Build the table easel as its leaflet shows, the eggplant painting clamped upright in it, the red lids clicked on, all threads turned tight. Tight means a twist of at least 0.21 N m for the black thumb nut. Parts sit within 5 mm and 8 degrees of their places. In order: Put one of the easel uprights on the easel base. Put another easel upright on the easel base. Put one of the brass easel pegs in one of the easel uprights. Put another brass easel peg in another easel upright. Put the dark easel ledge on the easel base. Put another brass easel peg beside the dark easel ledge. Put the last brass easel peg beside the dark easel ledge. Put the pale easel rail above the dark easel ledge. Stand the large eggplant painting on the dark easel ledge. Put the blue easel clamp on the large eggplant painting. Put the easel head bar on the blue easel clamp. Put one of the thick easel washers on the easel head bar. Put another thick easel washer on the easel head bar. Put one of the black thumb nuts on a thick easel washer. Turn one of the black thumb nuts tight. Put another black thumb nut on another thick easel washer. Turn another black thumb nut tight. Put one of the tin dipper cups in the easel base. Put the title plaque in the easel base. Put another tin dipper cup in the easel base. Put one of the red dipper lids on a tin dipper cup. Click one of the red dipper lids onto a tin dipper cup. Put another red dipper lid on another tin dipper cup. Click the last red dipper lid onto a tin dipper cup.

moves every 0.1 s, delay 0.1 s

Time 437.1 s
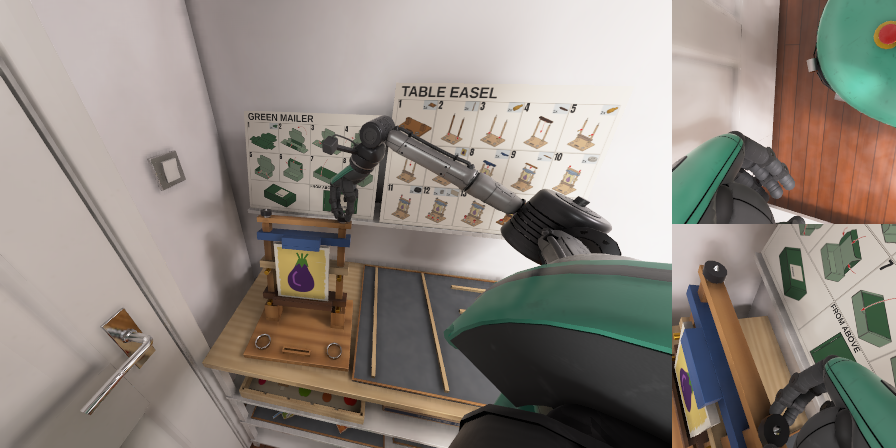C532 R504572377501597475447522582022t514525624i524562626m506561625r490540565l479539558e583546322 L428742172527571435551432446025t515473624i521433626m504434625r488432622l473430609e450611180 E464531

Rt503525492i498486495m499489494r500500497
Rt504529490i498484494m500487494r500500497l500500498
Rl500500498
Rr500500497l500501498
R500499499500502500500r500500497l500501498
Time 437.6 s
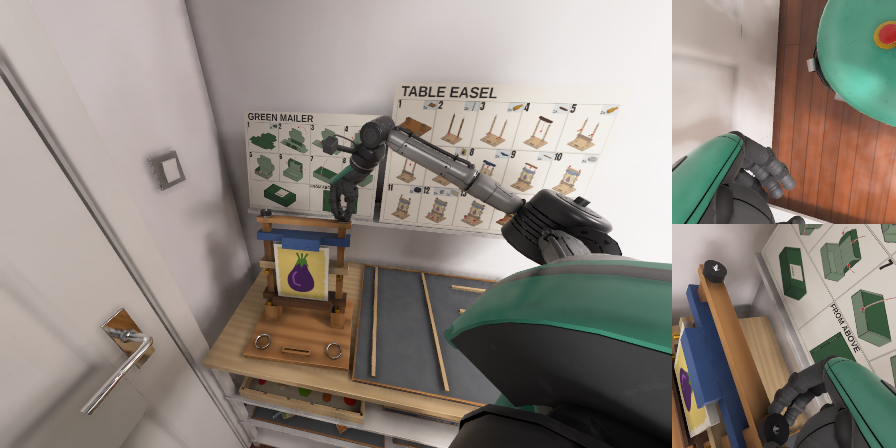C532 R504572377501597475447521582021t515526624i525561625m507560625r490540560l479540555e583546322 L428742172527571435551432446025t515473624i521433626m504434625r488432622l473430609e450611180 E464531

R500499498500511498500
R501499497500521496500t504528490r500501498l500501498
R500498498500526495500
R500498499499526495500t509532488i495483493m498483492r500501498l500501498
R500499499499517497500t512535485i495482492m498480490r499501499
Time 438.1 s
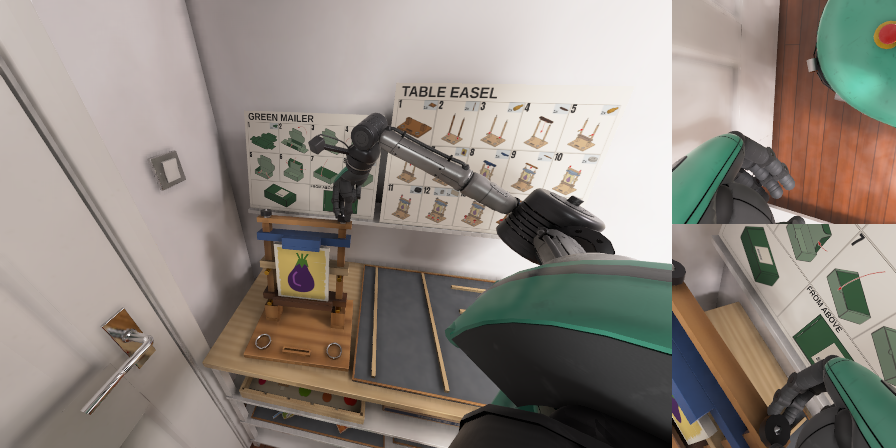C532 R504572376498597475480524595020t508526623i525560625m507563626r490541557l478541552e580547323 L428742172527571435551432446025t515473624i521433626m504434625r488432622l473430609e450611180 E464531

R501499500t515539482i495480491m498478488
Rr500502499
Rt515539482m498477487
Rt515538483m502477488
hold
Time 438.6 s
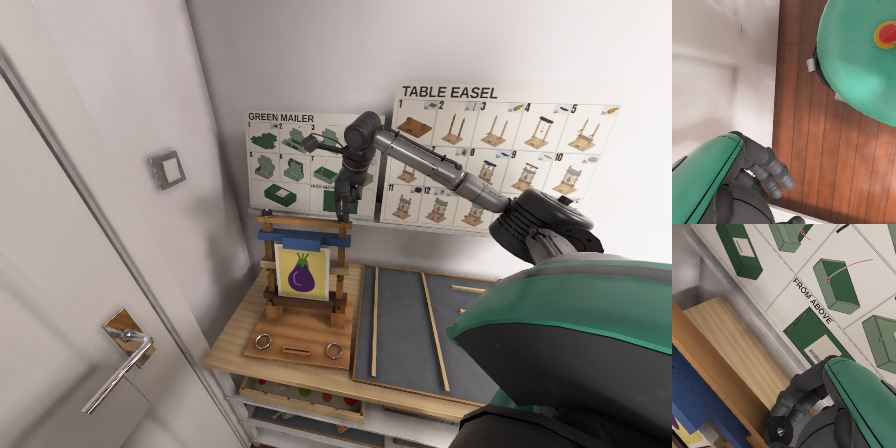C532 R504572376498597474485525596019t510527623i522560625m502562625r490543556l478542551e579547324 L428742172527571435551432446025t515473624i521433626m504434625r488432622l473430609e450611180 E464531

R502500500500503499500
R502500500500513497500
R501499499500521496500
R501499499500515497500
hold
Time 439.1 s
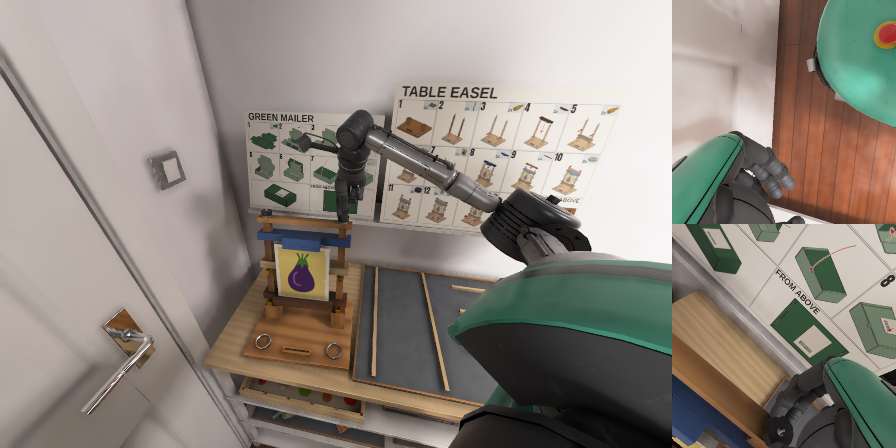C532 R504572376497597474505526596019t508528623i522559625m504563626r490543556l478542551e576547326 L429742172527571435551432446025t515473624i521433626m504434625r488432622l473430609e450611180 E464531

Rt518537483m501477487r499500500
hold
Rt514528490i499486494m501483492
Rt504508498i500496498m500495498r501500500
Rt499499500i499501500m499500500
Rt499498500i498501500m499501500
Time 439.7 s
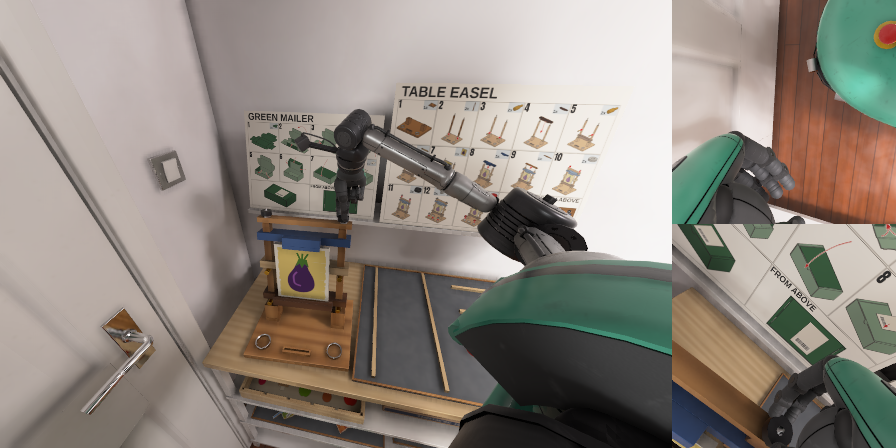C532 R504572376497597474506526596021t507527623i524560625m504565626r491543556l478542551e576548326 L428742172527571435551432446025t515473624i521433626m504434625r488432622l473430609e450611180 E464531

R502500500t500498500i498502500m499501500
Rt501498500i499502500m500501500
Rt503496500i499507500m500504499r500499502l500499501
Rt505498501i500508500m501504499r499499502l500498504
R501500499500500500500t505500501i501507499m502503499r499498506l500499503
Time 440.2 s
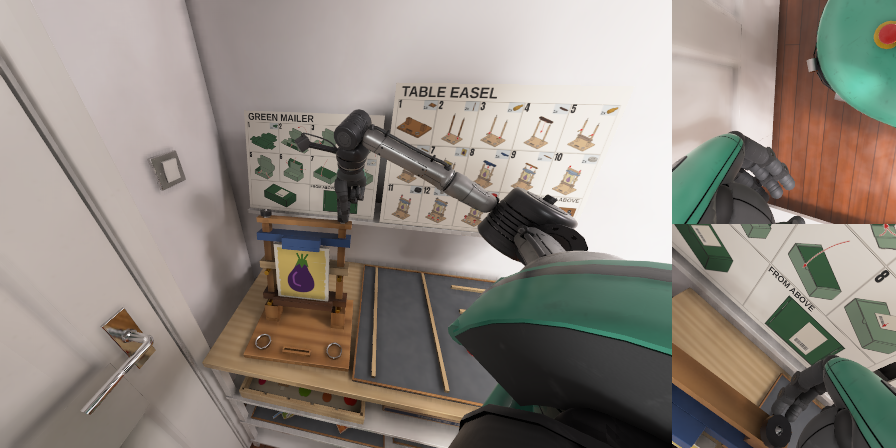C532 R504572376497597475507525596031t510523623i522568625m504569625r491542558l478541552e576548326 L428742172527571435551432446025t515473624i521433626m504434625r488432622l473430609e450611180 E464531

Rt505501501i501502500r499499504l501499505
R499500500500495501500i501500500
R499500500500476504500m501499500r500500502l500500503e514495493
R500500500500457508500r500500502l500500502
R502500500501449510500r500500502l500500502
